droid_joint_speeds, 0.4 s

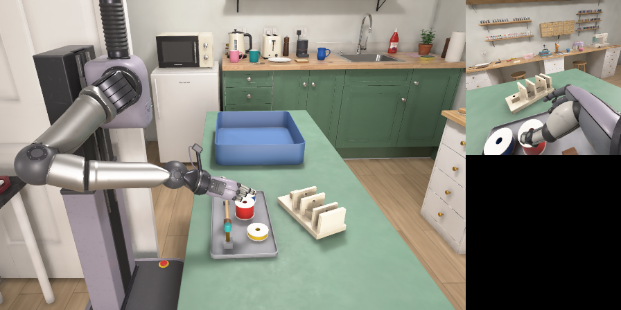R joints 122 120 32 129 32 16 -84, 417 -265 107, 48 67 -56, 82 -57 2, 46, tips 13 -1 105, 12 79 105, 5 37 63, -8 34 55. Torso joints 782. Base. Camera 385 -1049 583, 1 90 -43, 100 -2 -1

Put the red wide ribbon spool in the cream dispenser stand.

[0.11, -0.03, -0.20, -0.09, -0.09, -0.06, 0.01, 0.43, 0.000, 0.000, 0.000, 0.000, 0.000, 0.000, 0.000, 0.000, 0.000, 0.000, 0.000, 0.000, 0.000, 0.000, 0.000, 0.000]
